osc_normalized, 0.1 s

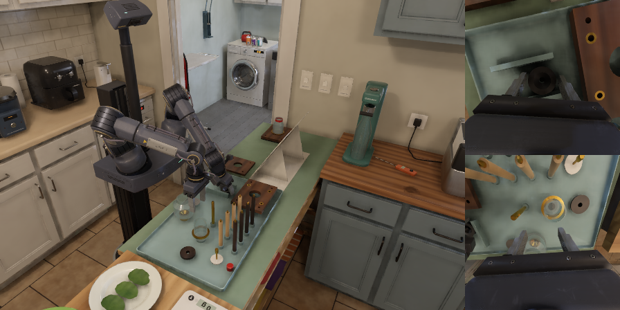R 513 -260 1014, 0 1 -100, 5 -100 -1, 63. L 476 27 884, 10 36 -93, 97 -26 0, 66. Base. Camera 1094 -1046 1817, -41 75 -51, 87 49 2

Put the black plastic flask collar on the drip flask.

[0.000, 0.000, 0.000, 0.000, 0.000, 0.000, -0.15, -0.003, 0.003, -0.005, 0.003, 0.003, 0.000, 0.13, 0.000, 0.000, 0.000]
